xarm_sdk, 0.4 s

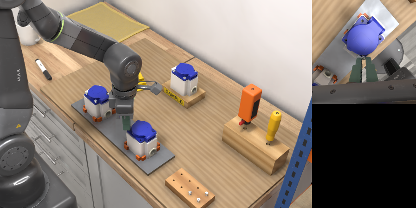R 385 -80 120, 0 0 -100, -65 -76 0, 7. Base. Camera -133 -793 991, 49 56 -67, 75 -66 1
arm.set_servo_cartesian([385.2, -79.8, 120.4, -180.0, 0.1, -40.9])
arm.set_gripper_position(57)
base.move(0.0, 0.0, 0.0)

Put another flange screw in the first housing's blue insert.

arm.set_servo_cartesian([385.3, -80.1, 113.0, -180.0, 0.1, -40.9])
arm.set_gripper_position(36)
base.move(0.0, -0.2, 0.0)
